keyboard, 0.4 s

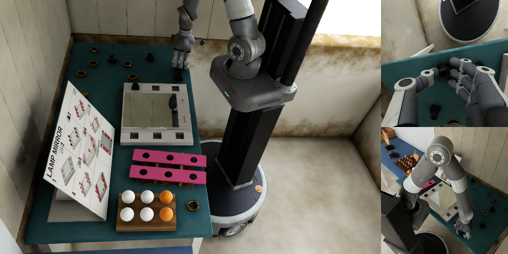R 70 1044 1415, 0 100 0, -16 0 -99, 24, tips 0 -24 176, 30 21 178, 0 22 178, -30 21 178. Base. Camera 1923, 8 73 68, 99 -11 0

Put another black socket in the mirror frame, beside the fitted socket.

> a1 r13 s3 x17 thumb 0 7 -3 index 0 -5 -1 middle 0 -6 -3 ring 0 -5 -1
